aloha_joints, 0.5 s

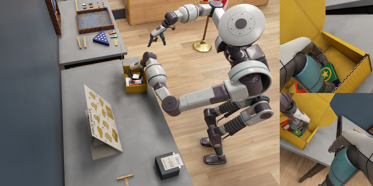R joints 65 91 -28 124 78 -61 28, 611 -435 205, 0 0 -100, 99 17 0, 83, tips 21 -14 152, 22 124 154, 8 54 93. L joints 95 5 -72 87 29 -86 63, 781 -225 35, 1 0 -100, -99 15 -1, 50, tips 22 -21 153, 30 -91 155, 6 -92 154. Torso joints 378. Base. Camera 675 1175 1303, 4 -69 -72, -100 -3 -2
[1.657, 0.095, -1.252, 1.516, 0.499, -1.493, 1.094, 0.42, 0.022, -0.021, 0.153, 0.030, -0.091, 0.155, 0.006, -0.092, 0.154, 1.130, 1.589, -0.481, 2.163, 1.361, -1.059, 0.480, 0.69, 0.021, -0.014, 0.152, 0.022, 0.124, 0.154, 0.008, 0.054, 0.093, 0.378, 0.000, 0.000, 0.000]

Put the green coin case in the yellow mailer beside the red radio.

[1.657, 0.095, -1.252, 1.517, 0.499, -1.493, 1.094, 0.60, 0.022, -0.010, 0.153, 0.030, -0.104, 0.155, 0.005, -0.103, 0.155, 1.130, 1.589, -0.482, 2.163, 1.362, -1.058, 0.480, 0.70, 0.021, -0.014, 0.152, 0.022, 0.129, 0.152, 0.008, 0.055, 0.094, 0.379, 0.000, 0.000, 0.000]
